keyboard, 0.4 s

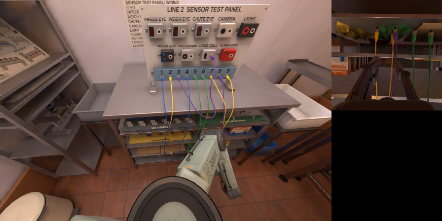R 356 816 352, -5 31 95, -100 3 -6, 40. Base. Head 10 45. Camera 1314, 0 71 71, 100 0 0

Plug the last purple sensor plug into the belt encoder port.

> a19 f46 s19 i1 q1 j2
